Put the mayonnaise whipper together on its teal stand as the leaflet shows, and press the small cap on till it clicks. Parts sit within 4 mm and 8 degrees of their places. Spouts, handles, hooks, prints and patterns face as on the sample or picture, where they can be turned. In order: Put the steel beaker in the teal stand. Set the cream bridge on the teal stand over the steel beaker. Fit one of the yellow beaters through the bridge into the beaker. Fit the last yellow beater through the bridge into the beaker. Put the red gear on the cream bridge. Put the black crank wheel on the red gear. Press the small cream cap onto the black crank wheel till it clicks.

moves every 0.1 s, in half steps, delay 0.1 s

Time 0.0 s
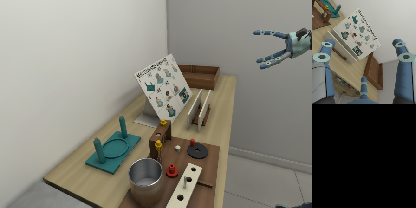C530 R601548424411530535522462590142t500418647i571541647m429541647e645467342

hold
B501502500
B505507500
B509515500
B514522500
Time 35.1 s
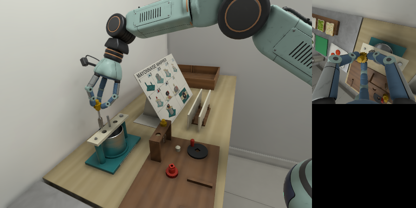C530 R447569372463585463550552569019t500480646i514509646m486508647e550508360

R498506499495500493500
R498506499496500494500
R498504499496500494500
R501504498496500494500i492495496m508497497
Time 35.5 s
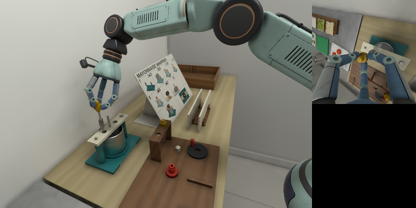C530 R446571372466586461553551568019t500480646i514509646m486508647e547512361

R500508500497500496500
R498508499
R500508500
R500510500
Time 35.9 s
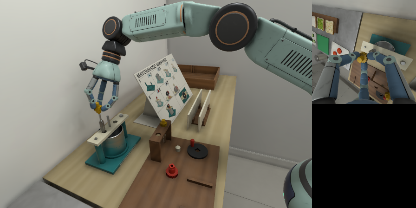C530 R446572371469586460554551567019t500480646i514509646m486509647e546515361

R500518500
R500526500
R500532500
R500536500
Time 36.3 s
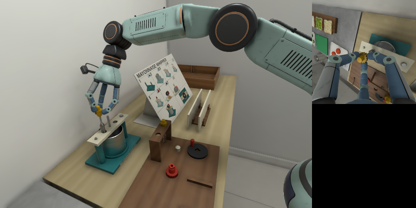C530 R447576371469586460554551567019t500480646i514509646m486509647e546515361

R500540500
R500540500
R500542500
R500540500
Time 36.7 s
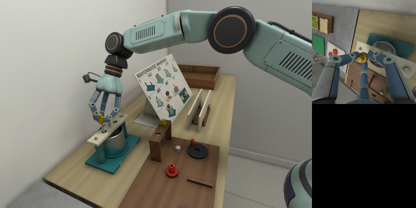C530 R447584371469586460554551567019t500480646i514509646m486509647e545517362

R500536500
R500530500
R500522500
R500516500
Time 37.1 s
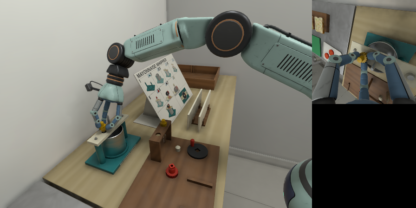C530 R447592371469586460554551567019t500480646i514509646m486509647e544519362

R500508500
hold
hold
Rt500503499i496498498m504499498
Rt500501500i499500500m500500501
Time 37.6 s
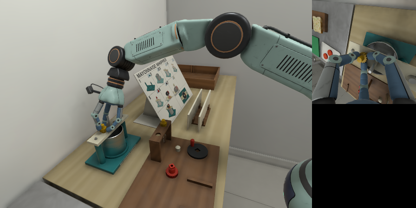C530 R447594371469586460554551567019t500480646i514509646m486508647e544519362

Rt500498500i502501500m498501500
Rt500496500i504502500m496502500
Rt500494500i507504500m491505500
Rt500494500i508505501m491506500
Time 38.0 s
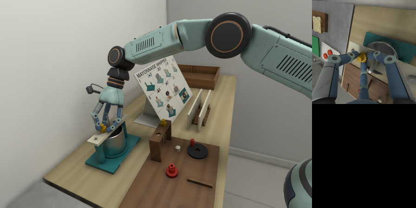C530 R447594371469586460554551567024t500476646i516509646m484508646e544519362

Rt500499500i508505501m491506500
Ri507504501m493506500
Rt500502500i507504501
Ri506504502m496504501
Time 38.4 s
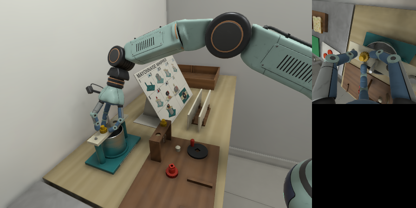C530 R447594371469586460554551567035t500474646i521512645m477513645e544519362

hold
Rm498503502
Ri504504503m502499501
R498496499t500497500i507506502m501499500
R498484499i507507503
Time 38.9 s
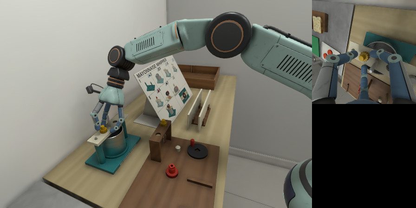C530 R447594371469586460554551567038t500474646i523512645m474516647e544519362

R500464500i506506502m500499500
R499444502i499500500
R505428503502498501500t500501500i496497498m502499499
R519420502507494503500t500505499i491494497m506496498
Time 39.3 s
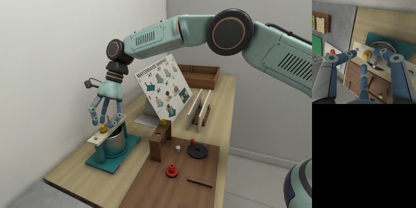C530 R446586371469586460554551567045t500471646i529518648m475514647e545517362

R541428507519488507500t500501500i497497499m502499500
R568448511532480511500t500503499i494496498m505497499
R593472514544468515500t500500501i500499500m500500501
R614494517552458516500t500504499i496498499m504498499
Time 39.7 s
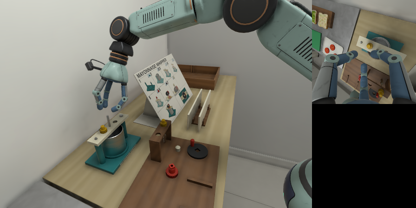C530 R455572373467589469545544578035t500474646i523513646m479512646e554501358

R619514520557452512500t500501500i500500501m501500500
R621524520560448509500t500499500i501501501m498501500
R617534519557444505500t500498501m497502501
R612542516553446501500
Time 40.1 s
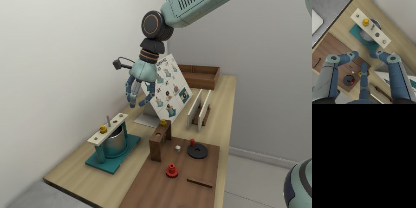C530 R479573379462593495510510599031t500476646i521512646m481511646e576480349

R597550515540458499500
R568552511521478499500
R540550508508490497500
R516540503
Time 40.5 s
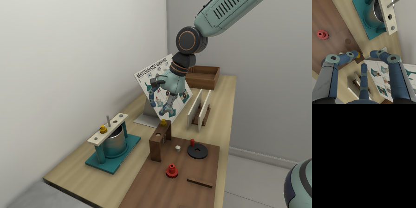C530 R500583382460591510481481596035t500474647i522513646m478513646e588474345

R504528502
R500518500
R500510500
R500504500
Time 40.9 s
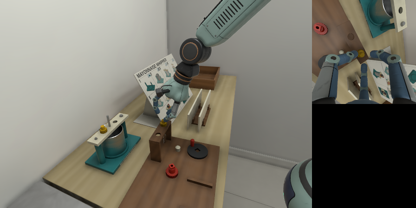C530 R502589383461591510479480596035t500474647i522513646m478513646e586475347

R500502500
R500502500
hold
hold
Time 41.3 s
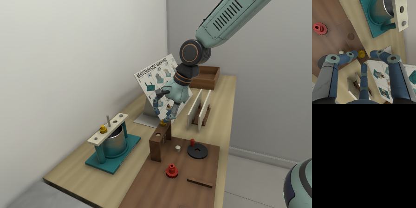C530 R502590383461591511479480596035t500474647i522513646m478513646e585475347

hold
R500510500
R499522502502500501500
R498530504
R496532503t500504500i496498500m504498500
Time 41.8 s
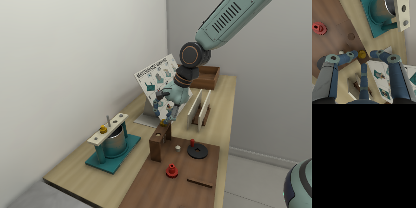C530 R502592383461591511479480596035t500474647i522513646m478513646e584476347

R497526501
R500518500t500501500i499499500m501499500
R500510500t500504498i495497498m505497498
Rt500506498i492495497m508495497
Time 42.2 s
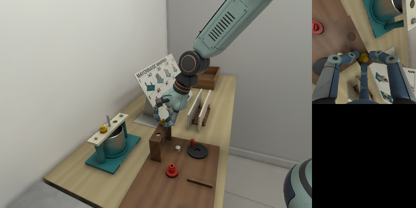C530 R501598383460591511479479596028t500478646i519511646m481511646e581478349

Rm508495497
Ri495497498
Rt500503499
hold
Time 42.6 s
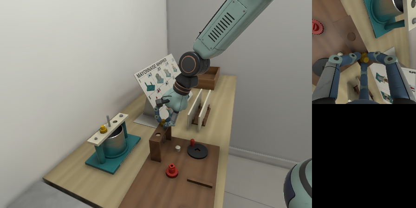C530 R501598383460591511479479596018t500482645i515508645m485508645e581478349

hold
R500486500
R500470500502500496500
R500458500501500494500t500501500i499500500m502499499
R500454500
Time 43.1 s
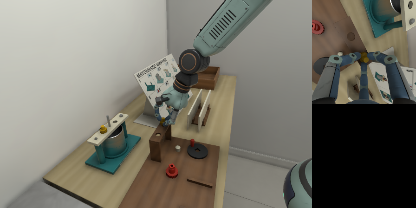C530 R501595383461591511479479596018t500482645i515508645m485508645e582477348

R500450500501500498500t500502500
R500450500t500503499i498499499
R500450500
R500452500i497498499m503498499
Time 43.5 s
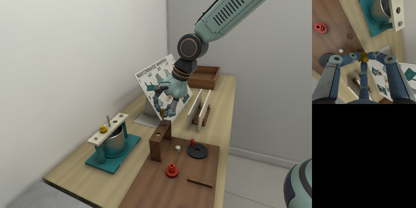C530 R501585383463592512479479595019t500482645i515509645m485509645e587474345

R498452499
R497452501
R486450502
R471452501
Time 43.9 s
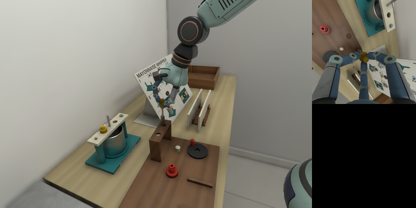C530 R501574383463592512479479595019t500482645i515509645m485509645e592472343

R443454504498502499500
R418460505498504499500
R403470507500506500500
R397476506500508500500
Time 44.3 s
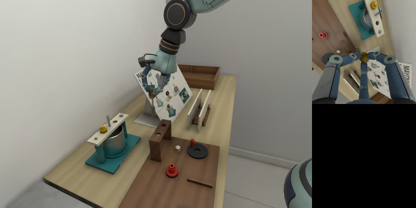C530 R490564384464593511480480596019t500482645i515509645m485509645e587474344

R395480505500510500500t500503499m504499499
R397484506502510501500i497498498m505498498
R402492506502508501500i497498499m504498499
R415502506501506503500t500504499m504497498
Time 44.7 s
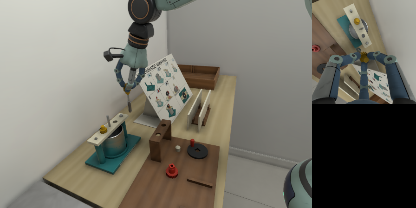C530 R467560385466593514486480597018t500483645i515509645m485509645e570484348

R440518505503504504500i496498498m505497497
R463528502t500505498i495497498
R487528500t500503498i496498498m504498498
R497524501t500502499i498499499m502499499
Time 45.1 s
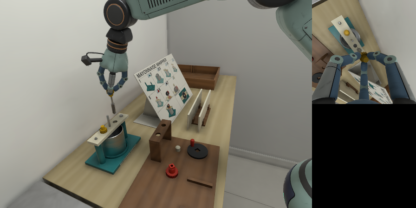C530 R454564386466593516489479597018t500483646i515508645m486509645e558494350

R500518500
R500512500
R500506500t500503499m503498499
R500504500
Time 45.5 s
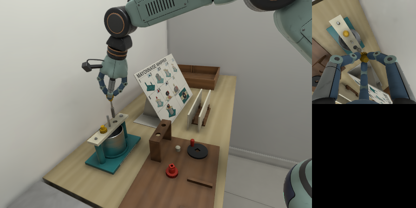C530 R453568386465592516489479597019t500482646i515509645m485509645e557495350

hold
hold
hold
R500502500496496498500
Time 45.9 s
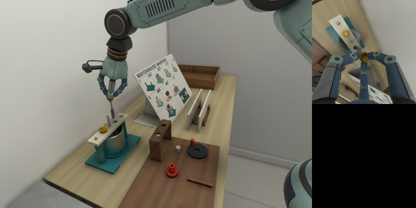C530 R453568386465592516489479597018t500483646i515509645m485509646e557495350

R499506502494490495500
R499508502492488494500
R499508502492488494500
R500508500
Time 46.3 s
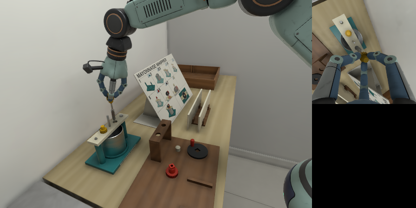C530 R453569386467594510482484597018t500483646i515509645m485509646e556497351

R500508500498498499500
R501508498
R500512500
R500518500
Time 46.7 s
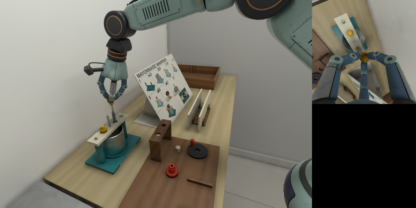C530 R453571385468595508480485597018t500483646i515509645m485509646e555498352

R500526500
R500534500
R500540500
R500544500
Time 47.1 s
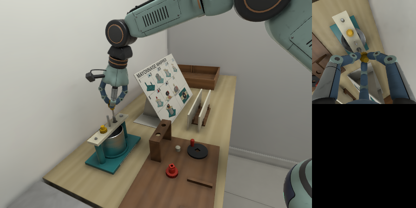C530 R453578386468595508480485597018t500483646i515509645m485509646e554499353

R500544500
R500544500
R500542500
R500538500
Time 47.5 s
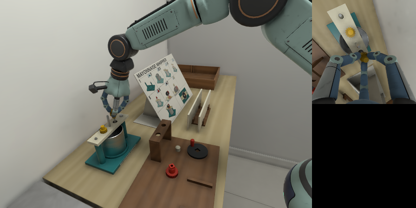C530 R453587386468595508480485597018t500483646i515509645m485509646e552501353

R500532500
R500524500
R500516500
R500508500
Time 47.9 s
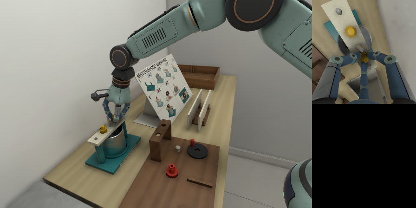C530 R453593386468595508480485597018t500483646i515509645m485509646e551504354

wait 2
Rt500502499i499499500m502499499
Rt500499500i499500500m500499500
Rt500498500i502501500m498501500
Rt500497500i503502500m497502500
hold
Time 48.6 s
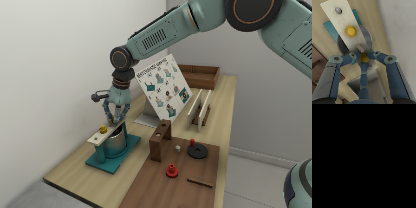C530 R453594386468595508480485597021t500481646i516509645m484509646e550504354

Rt500498500m498501500
Rt500498500
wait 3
R500488500t500496501i503502501m496502501
R501472498500498500500t500494501i505503501m494503501
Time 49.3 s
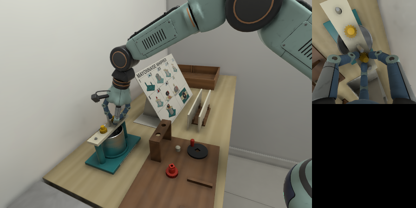C530 R453594386468595508480485597026t500479645i518511645m482511645e550504354

R504454495501492498500i505503501
R511444492505484494500
R524448483512468488500i502501500m498501500
R537462469518450482500t500499500
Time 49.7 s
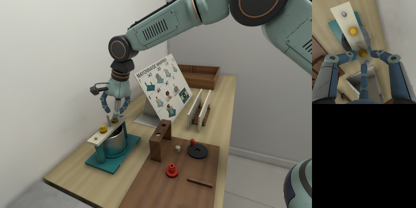C530 R454585385470595507474484595038t500473646i523514646m477513646e553501353

R548480461523434475500
R550500460527424471500
R550512460526418468500
R548518461524420469500
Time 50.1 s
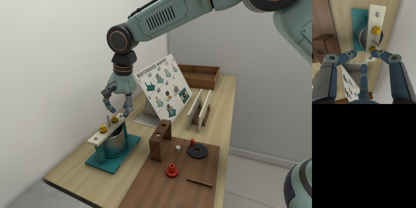C530 R464581377481597512431478569040t500472646i524514646m476514646e557494348

R549520459522418468500
R549522459520418467500
R548522461518418467500
R547520463518418467500
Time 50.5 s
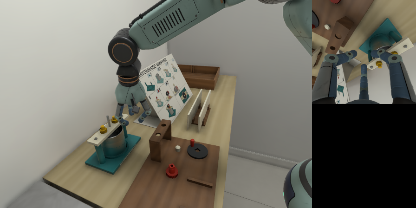C530 R475585369493597521401490513040t500472646i524514646m476514646e559490342

R548522461517418464500
R546522460516420466500
R548524461517418464500
R547522463516420463500
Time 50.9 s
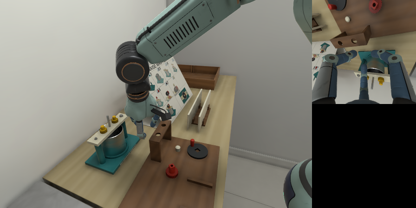C530 R486590361501594533413517453040t500472646i524514646m476514646e562487336

R547526463514420462500
R547530463514422462500
R551538458516426463500
R552546456514432467500
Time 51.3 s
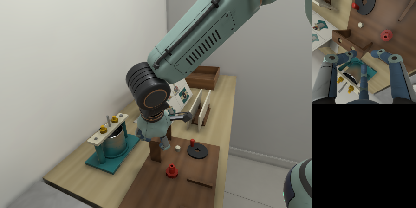C530 R496595353502589545462542418040t500472646i524514646m476514646e564485331

R543552465509456478500
R532552475503480488500
R515544487
R504530495
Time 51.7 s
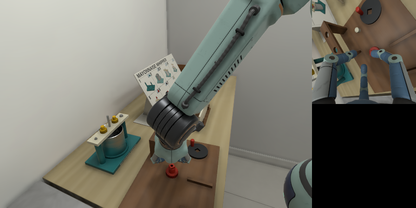C530 R506606346500586552500552414040t500472646i524514646m476514646e562486326

R500518500
R499512502
hold
R500504500
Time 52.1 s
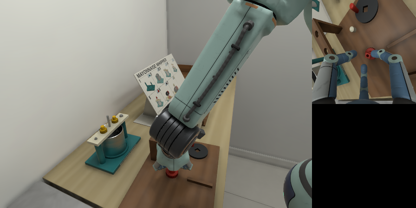C530 R506610345500586552500552414040t500472646i524514646m476514646e559489325

hold
hold
hold
R500520500502500501500
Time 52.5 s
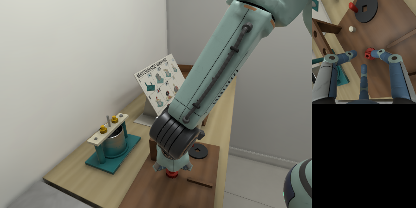C530 R506611345500586551500551414040t500472646i524514646m476514646e559489325

R500538500t500504500i496498500m504498500
R500540500t500503499i497498499m504498499
R499530502t500504500i497498500m503498500
R499516502t500502500i497498499m503498499
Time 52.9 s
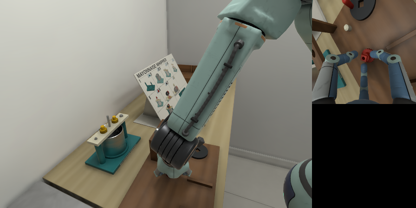C530 R506618345500585552500552415034t500475646i521513646m479512646e555492325

Rt500501501i499499501m501500501
Rt500502499i497498499m503498499
Rt500504501i497498501m503498501
Rt500504500i496498500m504498500
Rt500504501m503498501
